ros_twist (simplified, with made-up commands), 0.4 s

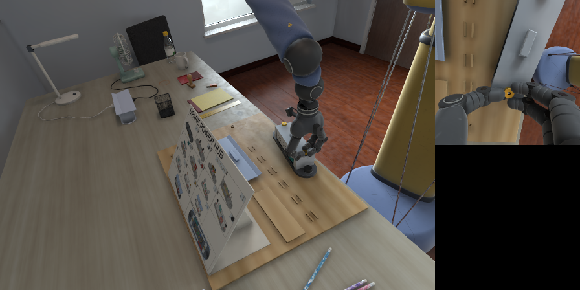R 621 -173 79, -6 1 -100, -98 19 6, 6, tips 0 -16 158, 15 14 159, -15 10 159. Camera 1191 188 707, -41 -64 -65, -77 62 -13

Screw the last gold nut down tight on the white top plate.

twist: {linear: {x: -0.001, y: -0.006, z: 0.000}, angular: {x: 0.00, y: 0.01, z: -1.87}}
gripper: {position: 0.000}
thumb: {thumb_x: 0.000, thumb_y: 0.000, thumb_z: -0.003}
index: {index_x: 0.000, index_y: 0.000, index_z: 0.000}
middle: {middle_x: 0.000, middle_y: 0.000, middle_z: 0.000}
